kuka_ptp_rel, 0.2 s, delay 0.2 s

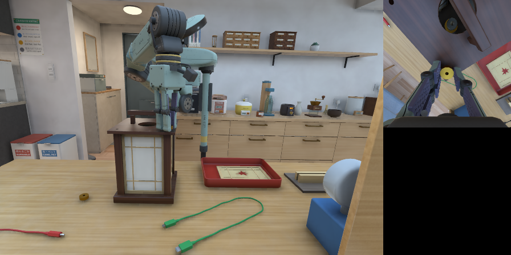R joints 30 118 -90 65 116 -102 158, 814 66 1044, 1 0 -100, -87 49 0, 24. Torso joints 612. Base. Camera 1322 182 1159, -97 -10 -24, -11 99 3

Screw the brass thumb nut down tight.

PTP_REL {A1 0.36, A2 -0.91, A3 1.75, A4 0.83, A5 -1.67, A6 -0.50, A7 -18.44}
GRIP(39.0)
